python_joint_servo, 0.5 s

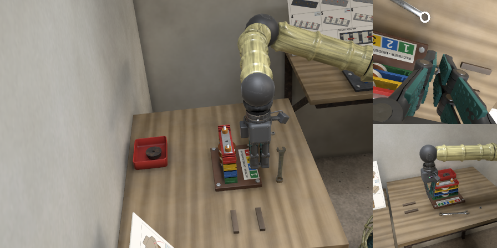R joints 111 30 88 100 -71 -94 -95, 697 -5 117, 0 1 -100, 24 97 1, 8. Torso joints 432. Camera 1057 947 951, -14 -82 -56, -96 24 -11
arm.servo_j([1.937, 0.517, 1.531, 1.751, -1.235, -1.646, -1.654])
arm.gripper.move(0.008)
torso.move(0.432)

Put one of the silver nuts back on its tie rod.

arm.servo_j([1.909, 0.570, 1.634, 1.618, -1.275, -1.792, -2.674])
arm.gripper.move(0.000)
